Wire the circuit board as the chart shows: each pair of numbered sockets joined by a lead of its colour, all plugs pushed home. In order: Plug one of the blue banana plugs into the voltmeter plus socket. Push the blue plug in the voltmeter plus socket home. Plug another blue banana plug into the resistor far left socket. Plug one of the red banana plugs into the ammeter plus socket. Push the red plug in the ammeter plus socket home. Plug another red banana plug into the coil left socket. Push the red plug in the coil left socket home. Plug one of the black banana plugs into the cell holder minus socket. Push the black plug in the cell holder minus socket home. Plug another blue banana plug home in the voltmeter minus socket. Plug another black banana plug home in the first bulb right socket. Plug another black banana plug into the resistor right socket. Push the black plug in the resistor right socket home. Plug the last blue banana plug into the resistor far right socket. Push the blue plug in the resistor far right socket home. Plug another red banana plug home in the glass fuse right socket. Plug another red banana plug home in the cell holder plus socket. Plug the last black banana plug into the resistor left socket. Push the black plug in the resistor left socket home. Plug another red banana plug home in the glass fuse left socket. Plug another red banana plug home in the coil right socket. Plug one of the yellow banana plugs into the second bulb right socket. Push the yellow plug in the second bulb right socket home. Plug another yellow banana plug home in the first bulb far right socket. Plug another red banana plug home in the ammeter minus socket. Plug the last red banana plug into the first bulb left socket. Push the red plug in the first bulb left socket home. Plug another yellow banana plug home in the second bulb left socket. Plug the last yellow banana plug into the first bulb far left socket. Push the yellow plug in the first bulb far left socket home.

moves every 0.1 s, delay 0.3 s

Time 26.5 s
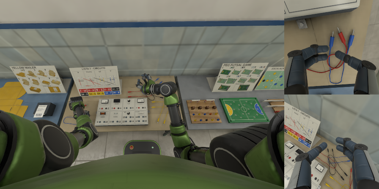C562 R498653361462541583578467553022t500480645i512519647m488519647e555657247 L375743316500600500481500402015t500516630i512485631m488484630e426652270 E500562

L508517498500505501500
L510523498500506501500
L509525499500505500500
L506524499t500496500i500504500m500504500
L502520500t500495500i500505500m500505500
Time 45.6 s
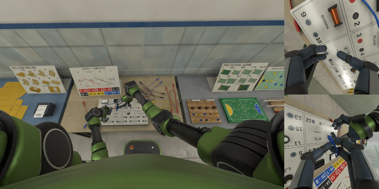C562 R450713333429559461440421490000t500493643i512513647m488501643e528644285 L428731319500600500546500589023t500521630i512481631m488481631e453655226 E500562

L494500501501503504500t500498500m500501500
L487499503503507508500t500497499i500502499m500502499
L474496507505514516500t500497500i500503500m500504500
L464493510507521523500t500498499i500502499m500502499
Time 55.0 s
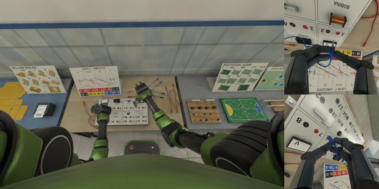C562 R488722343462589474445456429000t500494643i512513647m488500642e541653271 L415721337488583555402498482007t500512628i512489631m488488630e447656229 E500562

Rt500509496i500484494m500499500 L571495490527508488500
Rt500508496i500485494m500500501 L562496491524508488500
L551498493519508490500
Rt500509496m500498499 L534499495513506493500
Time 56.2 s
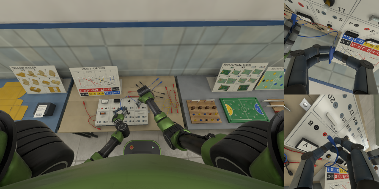C562 R492726344466591477448461424000t500494643i512514648m488500643e543654269 L457717332509542590403525498007t500512629i512489630m488488631e426651218 E500562

R500504500501500500500
R499507501502500501500
R499511502504500502500
R498514502504500503500
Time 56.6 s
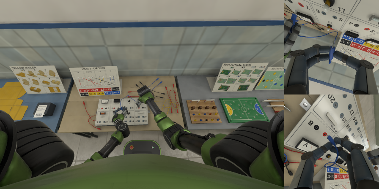C562 R492726344466591477448461424000t500494643i512514648m488500643e543654269 L457717332509543590403525498007t500512629i512489630m488488631e426651218 E500562

R499515502504500502500 Lm500505497
R499515501
R500515500
R500514500
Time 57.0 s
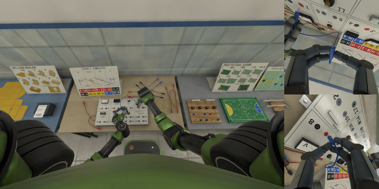C562 R492729345464591480449463422000t500494643i512514648m488500643e543654268 L457717332509543590403525498007t500512629i512489630m488488631e426651218 E500562

R501514500
R502515500t500512494i500482493m500496498
R502514499t500515493i500480492m500494497
R502513498t500516492i500477490m500491496
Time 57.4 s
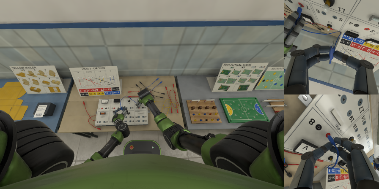C562 R491733346463591482449464422000t500494643i512514648m488501643e543654269 L457717332509543590403525498006t500512629i512489630m488489630e426651219 E500562

R501510499t500518490i500474488m500490494
R500508499t500519488i500472486m500488493
R500508500t500521486m500487492
R500508500t500520487
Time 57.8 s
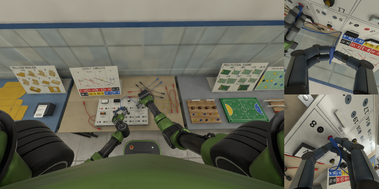C562 R492737346463591482449464422000t500496642i512515648m488500643e543654270 L457717332509543590403525498006t500512629i512489630m488489630e426651218 E500562

R501506500t500512493i500478490m500494497
R501504499t500496501i500491496m500507502
R501502498t500485504i500500498m500516504
R500500498t500483505i500501499m500516504
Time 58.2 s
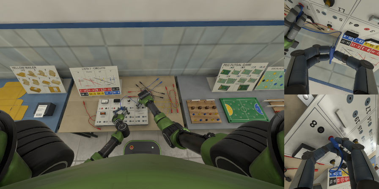C562 R492738346463591482449464422000t500498641i512516648m488500642e542653271 L457717333509542590403525498006t500512629i512489630m488489630e426651219 E500562

R500498499t500485504i500502499
R500497499t500494501
R500497499t500499500i500501499
R500496499t500502500
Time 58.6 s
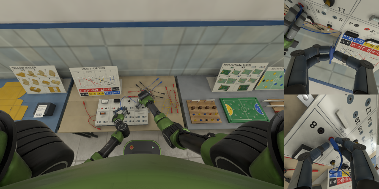C562 R492738345463591482449464422015t500483645i512517647m488514646e542653270 L457717332509543590403525498006t500512629i512489630m488489630e426651218 E500562

R500490499
R500484499t500501500i500500501
R500478499
R499476499
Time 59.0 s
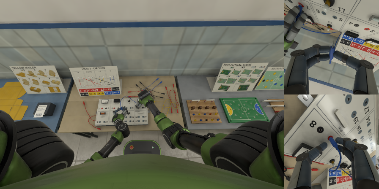C562 R492737345463591482449464422020t500481646i512518646m488517647e543654270 L457717332509543590403525498006t500512629i512489630m488489630e426651218 E500562

R500482499i500499500
hold
hold
hold
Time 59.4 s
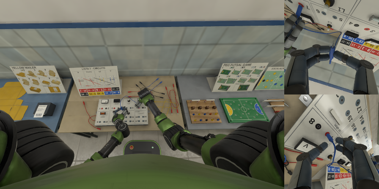C562 R491730345463591482449464422019t500481646i512518647m488517647e543654268 L457717332509543590403525498006t500512629i512489630m488489630e426651218 E500562

hold
R499501499503500499500t500503499i500498499m500498499
R499501498506500497500t500507497i500494498m500494498
R498502497509500496500t500502500i500498500m500498500
R498504496510500495500t500508497i500493498m500493498
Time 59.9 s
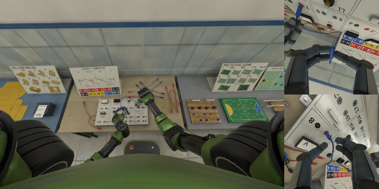C562 R492728345463591482449464422019t500481646i512518647m488517647e544654267 L457717332509543590403525498006t500512629i512489630m488489630e426651218 E500562

R498506497508500496500t500500502i500499501m500499501
R499509498506500497500t500502502i500497501m500497501
R499508499t500501502i500498501m500498501
R499507499t500504500i500496500m500496500
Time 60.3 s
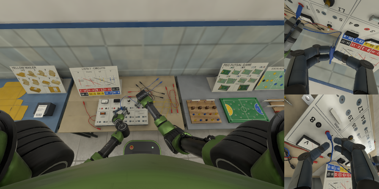C562 R491728345467594489448472419010t500486644i512514646m488513646e544655264 L457717332509543590403525498006t500512629i512489630m488489630e426651218 E500562

Rt500506500i500495500m500495500
Rt500505500i500495500m500495500
Rt500502500i500498500m500496500
Rt500512494i500490496m500491496
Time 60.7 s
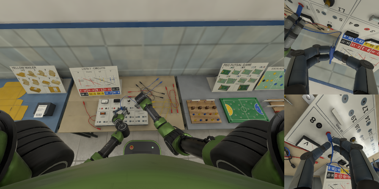C562 R491731344469595494447478418002t500490645i512510646m488509646e545655263 L457717332509543590403525498006t500512629i512489630m488489630e426651218 E500562

R501502500t500523487i500481491m500484492
R501503500t500529481i500475487m500480488
R501505500t500527482
R500508499
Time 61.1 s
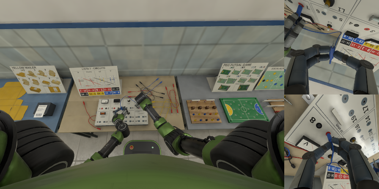C562 R491731344469595494447478418000t500493645i512508647m488504646e544655263 L457717332509543590403525498006t500512629i512489630m488489630e426651218 E500562

R500511499
R500514499t500522485m500485491
R502514501t500514490i500481490m500487493
R503515502t500511493i500485493m500490495
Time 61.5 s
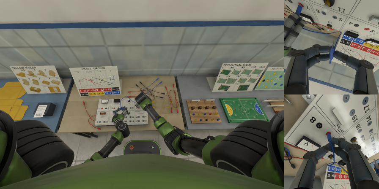C562 R491732345469595494447478418000t500499643i512506646m488500643e544655263 L457717332509543590403525498006t500512629i512489630m488489630e426651219 E500562

R504515501t500507496i500488496m500492497
R505515500t500504498i500491497m500495498 Lt500495497i500504498
R505514499t500500501i500493499m500498500
Rt500496503i500496501m500500501
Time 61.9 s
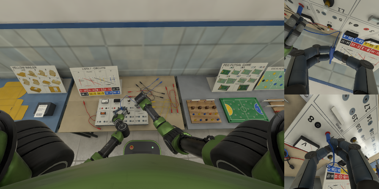C562 R490733346469595494447478418000t500505639i512504644m488499643e544655265 L457717333509542590403525498006t500512629i512489630m488489630e426651220 E500562

R504512498t500494504i500497501m500502501
R503505500m500501501
R505501498t500490504i500499499m500504501
R506498498t500483505i500505500m500510502
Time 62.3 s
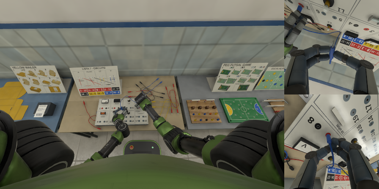C562 R490734345469595494447478418000t500505640i512507646m488502644e544655265 L457717333509542590403525498006t500512628i512489630m488489630e426651219 E500562

R506498499t500478505i500510500m500515502
R506498499t500479505i500509500
Rt500482505
R501499499t500492501i500503500
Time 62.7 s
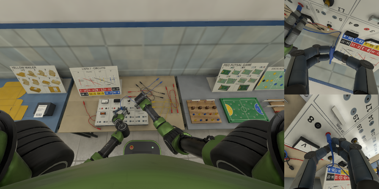C562 R490733345469595494447478418000t500501641i512510647m488503644e544655264 L457717333509543590403525498006t500512628i512489630m488489630e426651219 E500562

R500495499t500497500
R500491499t500499500
R500488499
R500487499
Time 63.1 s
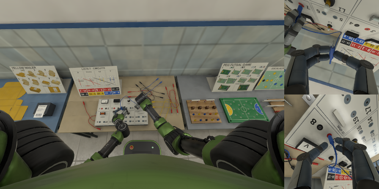C562 R491733344469595494447478418019t500481646i512517647m488517646e544655263 L457717332509543590403525498006t500512628i512489630m488489630e426651218 E500562

R500490500
R500494500
hold
hold
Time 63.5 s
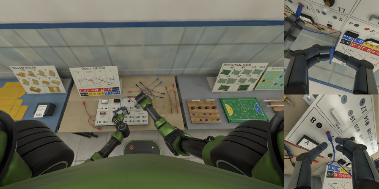C562 R491729344469595494447478418020t500481646i512518647m488517646e545655262 L457717332509543590403525498006t500512628i512489630m488489630e426651218 E500562

hold
R501502499t500504500i500496500m500496500
R501504499t500505500i500495500
R501507499t500501500i500499500m500499500
R500509499t500507497i500495498m500495498
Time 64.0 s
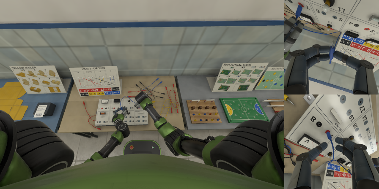C562 R491728344469595494447478418019t500481646i512517647m488517646e545655262 L457717332509543590403525498006t500512628i512489630m488489630e426651218 E500562

R500508499t500504500i500497500m500497500
R500507500i500496501m500496501
Rt500502501i500497501m500497501
Rt500504500i500495500m500496500
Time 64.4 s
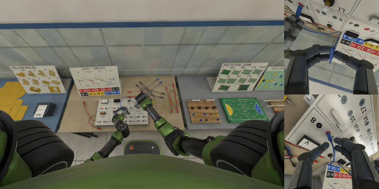C562 R491730344469595494447478418009t500487644i512513646m488513646e545655262 L457717332509543590403525498006t500512628i512489630m488489630e426651218 E500562

Rt500505500i500494500m500495500
Rt500504500i500495500m500495500
R500501499t500506497i500494497m500496498
R500502499t500518490i500484492m500486493
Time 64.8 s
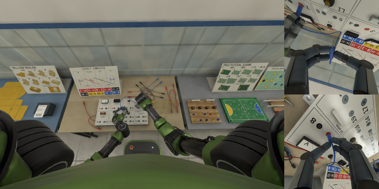C562 R491731344469595494447478418001t500491645i512509647m488509647e545655263 L457717332509543590403525498006t500512628i512489630m488489630e426651218 E500562

R500505499t500527483i500476487m500480489
R500506500t500527482i500475486m500481489
R500509500t500526483m500484491
R500513499
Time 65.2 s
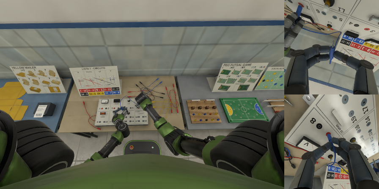C562 R491731344469595494447478418000t500494644i512508647m488501644e545655263 L457717332509543590403525498006t500512628i512489630m488489630e426651218 E500562

R500515499
R500517499
R500517499499500499500
R500518499
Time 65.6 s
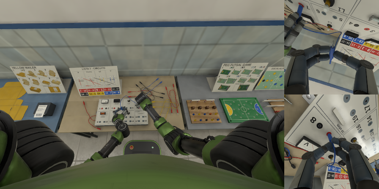C562 R491732345469595495447478418000t500495643i512508646m488498643e544655264 L457717333509542590403525498006t500512628i512489630m488489630e426651219 E500562

R501517499t500523486i500475489m500487492
hold
R502513498
R503513497t500524485i500473488m500485491
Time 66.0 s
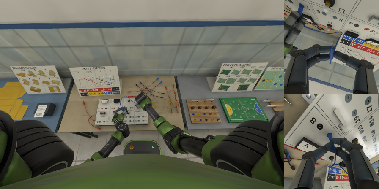C562 R490734346470595494447478418000t500496643i512509645m488498643e543655265 L457717333509542590403525498006t500512628i512489630m488489630e426651219 E500562

R502513496
R502513495
R500513495
R499513495
R498513496
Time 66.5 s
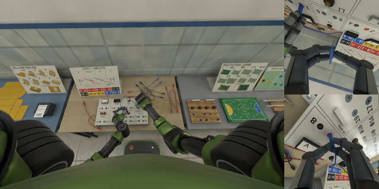C562 R491734346470595494447478418000t500496643i512509645m488499643e544655265 L457717333509542590403525498006t500512628i512489630m488489630e426651219 E500562

R498513497
R499513499
R500513500
R501513501
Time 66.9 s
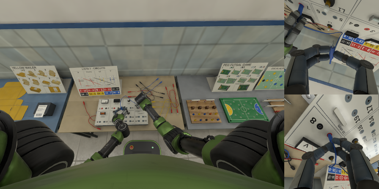C562 R490734346470595494447478418000t500496643i512509645m488499643e543655265 L457717333509542590403525498006t500512628i512489630m488489630e426651219 E500562

R503513500
R503512499
R503511498i500476490m500486492
R503508497t500515491i500481493m500493496
